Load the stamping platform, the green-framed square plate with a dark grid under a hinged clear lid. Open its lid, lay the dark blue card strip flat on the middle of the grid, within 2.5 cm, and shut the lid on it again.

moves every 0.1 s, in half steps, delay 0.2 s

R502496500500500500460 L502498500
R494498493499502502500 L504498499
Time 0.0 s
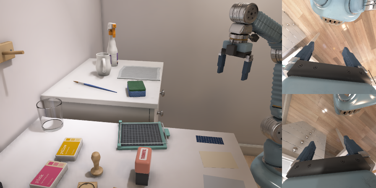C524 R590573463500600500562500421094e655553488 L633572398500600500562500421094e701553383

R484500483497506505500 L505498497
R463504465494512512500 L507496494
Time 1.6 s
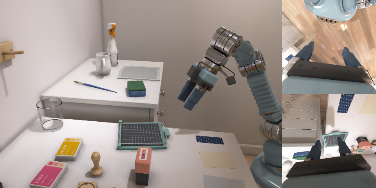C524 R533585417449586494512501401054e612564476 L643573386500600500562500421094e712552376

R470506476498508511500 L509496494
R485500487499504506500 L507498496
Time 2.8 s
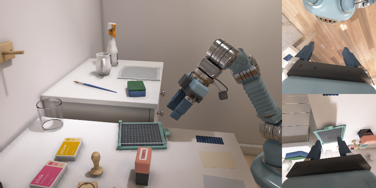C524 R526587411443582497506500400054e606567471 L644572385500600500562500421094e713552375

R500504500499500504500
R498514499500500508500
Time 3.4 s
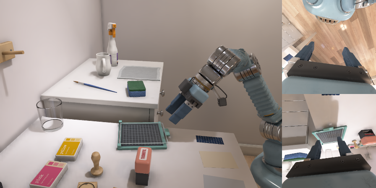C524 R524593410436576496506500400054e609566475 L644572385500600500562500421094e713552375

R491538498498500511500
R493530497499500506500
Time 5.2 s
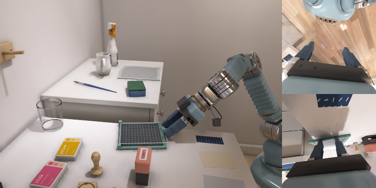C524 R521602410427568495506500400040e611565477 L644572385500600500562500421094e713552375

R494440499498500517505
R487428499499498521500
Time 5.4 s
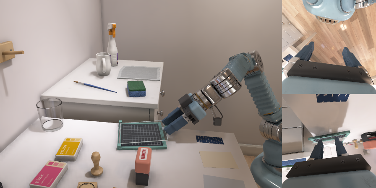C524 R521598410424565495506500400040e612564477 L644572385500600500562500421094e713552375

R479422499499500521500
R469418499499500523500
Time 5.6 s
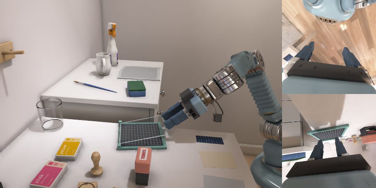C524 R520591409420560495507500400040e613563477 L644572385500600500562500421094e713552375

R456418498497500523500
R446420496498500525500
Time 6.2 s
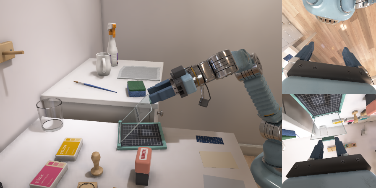C524 R503569408408539494506500400040e606567471 L644572385500600500562500421094e713552375

R414468493498500525500
R416480493499500523500
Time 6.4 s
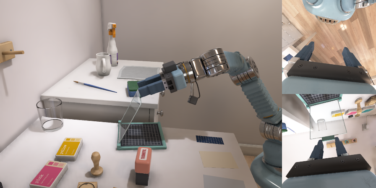C524 R495565408405532494506500400040e602571467 L644572385500600500562500421094e713552375

R422490493499500523500
R431498494499500521500
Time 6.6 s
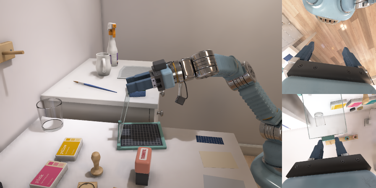C524 R486563407403524494506500400040e598575463 L644572385500600500562500421094e713552375

R443504495498500519500
R456506496500498516500
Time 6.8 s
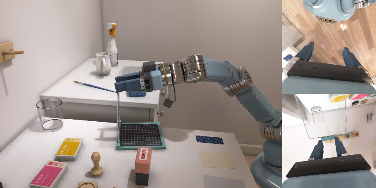C524 R478562407402517494506500400040e594579459 L644572385500600500562500421094e713552375

R469506497499498515500
R481504498498500511512
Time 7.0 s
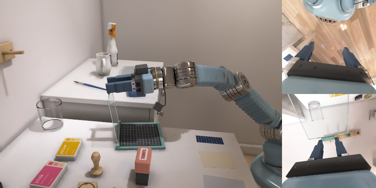C524 R473563407401510494506500400040e592582457 L644572385500600500562500421094e713552375

R494502499499500506500
hold
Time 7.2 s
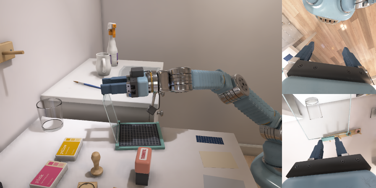C524 R471564406400506494506500400048e590584456 L644572385500600500562500421094e713552375

hold
hold
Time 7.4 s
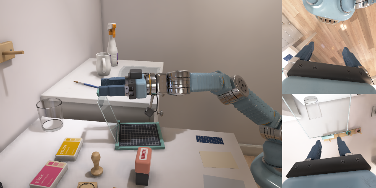C524 R470564407400505493507500400052e590584456 L644572385500600500562500421094e713552375

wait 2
R502496500
R508496500500500498500
R521498501500502492500
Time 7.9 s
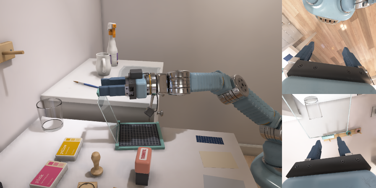C524 R470564406400505493507500400052e590584456 L644572385500600500562500421094e713552375

R542500503500502484500
R564506503500504473500 L502498500
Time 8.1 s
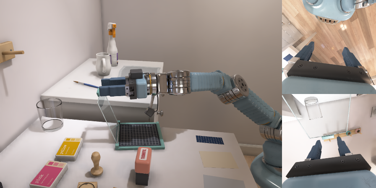C524 R472565406400507494506500400052e591583457 L644572385500600500562500421094e713552375

R579516504500504465460
R584524501499504459460
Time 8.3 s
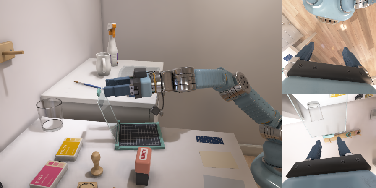C524 R478565407401516495505499400052e594579459 L644572385500600500562500421094e713552375

R582532499499504459465e518480514
R582536499498504457500
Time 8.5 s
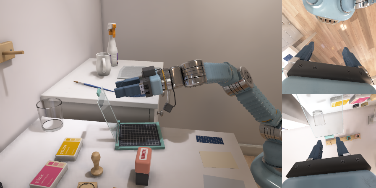C524 R484567407403525496504498400038e596577461 L644572385500600500562500421094e713552375

R580538500500504457500
R580534500500504457500
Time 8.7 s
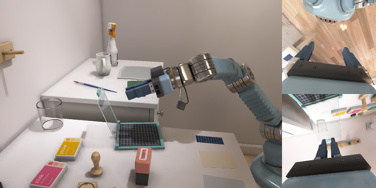C524 R494572407409542497502497400010e599574464 L644572385500600500562500421094e713552375

R580536498499504459500
R582536497499504459500
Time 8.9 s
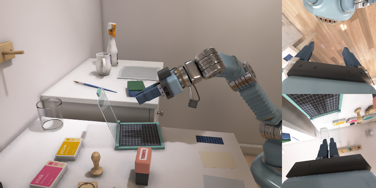C524 R502576407416555498500497400010e601572464 L644572385500600500562500421094e713552375

R584536499498506457500
R584534499500506457500
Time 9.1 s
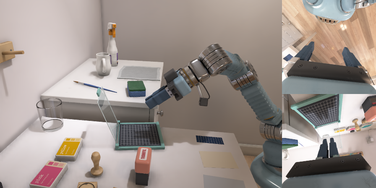C524 R510580406425566499499496400010e602571464 L644572385500600500562500421094e713552375

R584534499500504457500
R584534499498504457500
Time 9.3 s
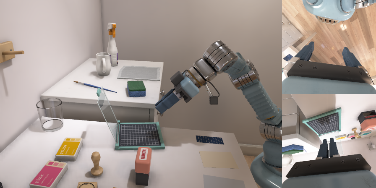C524 R518584406435576500496496400010e603571463 L644572385500600500562500421094e713552375

R584534499498506457500
R584536499500506457500e491508496
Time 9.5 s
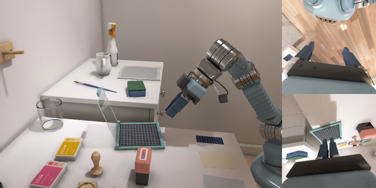C524 R527587406447585500494497400010e603570463 L644572385500600500562500421094e713552375

R580538498501504459500e487512499
R574544499499504459500
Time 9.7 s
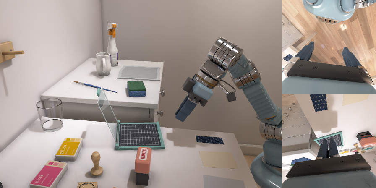C524 R533590406457590501492497400010e603570463 L644572385500600500562500421094e713552375

R561548498499504461500
R543548498500504465500
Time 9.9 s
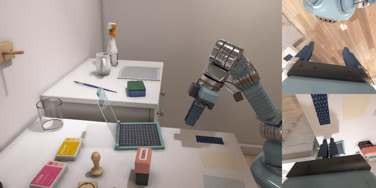C524 R543596406473596501491498400010e602571464 L644572385500600500562500421094e713553375

R526542498500504473500
R516528498498504482500
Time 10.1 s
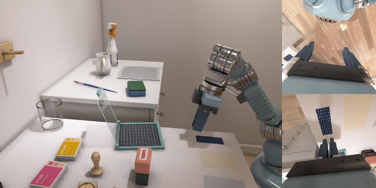C524 R547601405485599501489500401010e600573464 L644572385500600500562500421094e713552375

R508512500
R504502501
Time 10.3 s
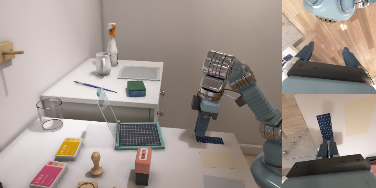C524 R549604405492600501488500401010e599574464 L644572385500600500562500421094e713552375

hold
hold
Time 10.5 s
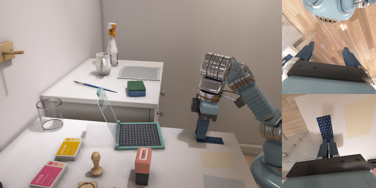C524 R549605405493600501488500401010e599574465 L644572385500600500562500421094e713552375

hold
R499504502502500500500
R497512503
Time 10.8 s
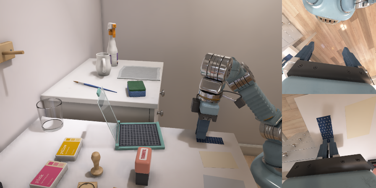C524 R549605405493600501488500401010e599574465 L644572385500600500562500421094e713552375

R497514503
R500508502
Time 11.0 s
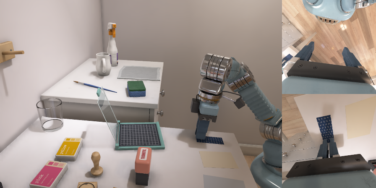C524 R549607406493600501488501401010e598574465 L644572385500600500562500421094e713552375

hold
R502500500
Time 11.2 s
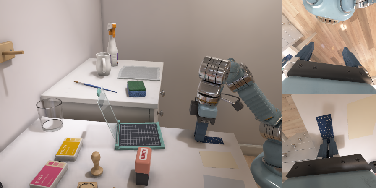C524 R549608406493600501488500401011e598574465 L644572385500600500562500421094e713552375

hold
hold
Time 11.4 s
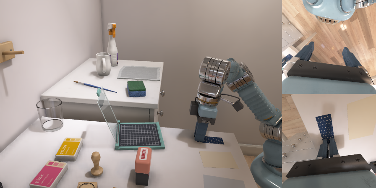C524 R549608406493600501488500401010e598574466 L644572385500600500562500421094e713552375

R506500501
R512502499
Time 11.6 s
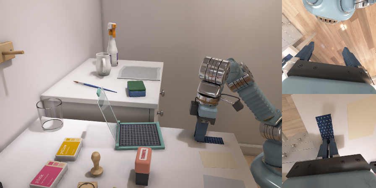C524 R549608406493600501488500401010e598574465 L644572385500600500562500421094e713552375

R522502497
R530502497
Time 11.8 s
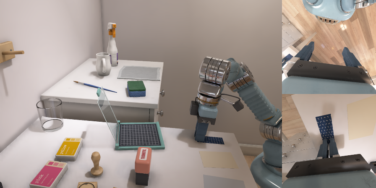C524 R550608406493600501488500401010e599574466 L644572385500600500562500421094e713552375

R538502495500498498500
R542502496
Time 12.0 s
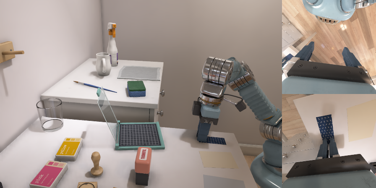C524 R552608405493600501488500401010e600573467 L644572385500600500562500421094e713552375

R546502495
R548500493
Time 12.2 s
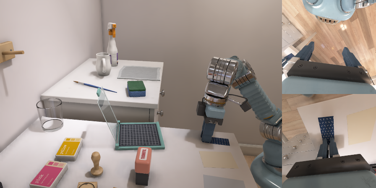C524 R556608405493600501488500401010e602571469 L644572385500600500562500421094e713552375

R548500493
R546500495
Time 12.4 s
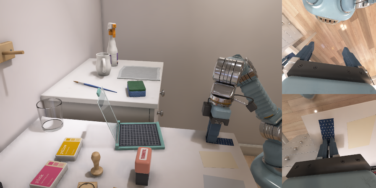C524 R561608404493600501488500401010e604569470 L644572385500600500562500421094e713552375

R540500497e511492512
R534500496
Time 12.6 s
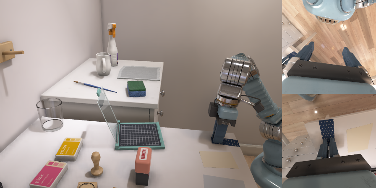C524 R565608404494600501488500401010e606568471 L644572385500600500562500421094e713552375

R524500498
R516500498
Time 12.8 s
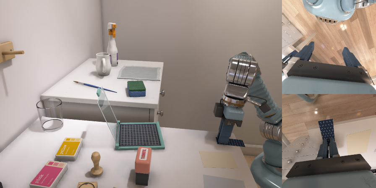C524 R569608403494600501488500401010e607567472 L644572385500600500562500421094e713553375

R510500500
hold
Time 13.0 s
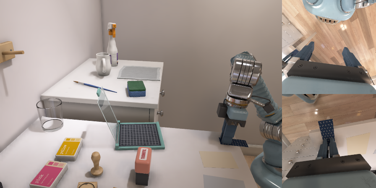C524 R570608403494600501488500401010e607567473 L644572385500600500562500421094e713552375

hold
hold
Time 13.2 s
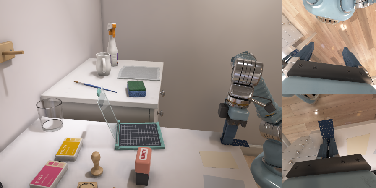C524 R571608403494600501488500401010e608567473 L644572385500600500562500421094e713552375

R502496500
R502490500500500502540
